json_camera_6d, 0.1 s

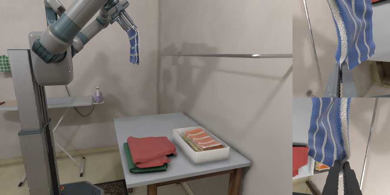R -75 -426 1105, 63 70 34, 74 -67 2, 10. L -123 -474 1295, 62 70 34, -74 67 -3, 6. Base. Camera 1392, 0 -97 -24
{"right": {"position": [-0.075, -0.426, 1.105], "rotation": [-0.246, -0.243, 0.938, 0.739, -0.673, 0.020], "gripper": 0.010}, "left": {"position": [-0.123, -0.474, 1.295], "rotation": [0.248, 0.238, -0.939, -0.742, 0.670, -0.027], "gripper": 0.006}, "base": [0.000, 0.000, 0.000]}

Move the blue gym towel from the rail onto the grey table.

{"right": {"position": [-0.075, -0.427, 1.107], "rotation": [-0.245, -0.238, 0.940, 0.740, -0.672, 0.022], "gripper": 0.006}, "left": {"position": [-0.122, -0.474, 1.298], "rotation": [0.248, 0.233, -0.940, -0.742, 0.670, -0.029], "gripper": 0.003}, "base": [-0.012, -0.032, -0.001]}
